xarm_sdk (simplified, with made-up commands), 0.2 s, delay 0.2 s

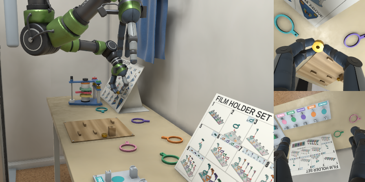R 301 -470 401, 0 1 -100, 14 99 1, 126, tips 0 -75 146, 12 74 147, -12 74 147. L 504 265 129, -1 -3 -100, 59 -81 2, 15, tips 0 15 142, 12 -18 146, -12 -15 145. Base. Camera 36 -1241 481, 35 91 -22, 94 -35 3
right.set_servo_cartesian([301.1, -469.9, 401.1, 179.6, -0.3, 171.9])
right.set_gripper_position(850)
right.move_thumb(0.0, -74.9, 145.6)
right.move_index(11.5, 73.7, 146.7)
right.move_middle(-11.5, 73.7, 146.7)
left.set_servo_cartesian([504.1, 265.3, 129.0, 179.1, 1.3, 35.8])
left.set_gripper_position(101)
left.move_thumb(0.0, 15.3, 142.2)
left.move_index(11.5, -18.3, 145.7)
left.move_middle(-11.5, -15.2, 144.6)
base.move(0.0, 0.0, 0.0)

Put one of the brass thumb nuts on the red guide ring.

right.set_servo_cartesian([301.1, -469.8, 401.2, 179.7, -0.3, 171.9])
right.move_thumb(0.0, -74.8, 145.6)
right.move_index(11.5, 73.6, 146.8)
right.move_middle(-11.5, 73.6, 146.8)
left.set_servo_cartesian([512.2, 378.4, 151.3, 180.7, 1.3, 64.5])
left.set_gripper_position(0)
left.move_thumb(0.0, -2.1, 134.8)
left.move_index(11.5, 0.6, 138.2)
left.move_middle(-11.5, -1.1, 139.2)
base.move(0.1, 0.1, 0.0)
